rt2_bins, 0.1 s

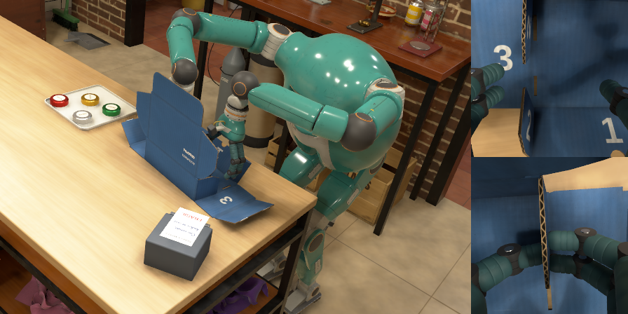R 630 -123 830, 28 0 -96, 2 -100 0, 0, tips 0 -10 129, 12 5 129, -12 5 131. L 583 87 882, 15 -4 -99, 0 -100 4, 89, tips 0 56 146, 12 -49 147, -12 -51 147. Base. Camera 1459 979 1716, -61 -58 -54, -75 64 15

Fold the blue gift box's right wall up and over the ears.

0 128 128 128 128 128 128 255 128 128 128 128 128 128 128 128 128 126 128 132 122 131 128 110 128 126 128 128 131 125 128 130 125 128 128 128
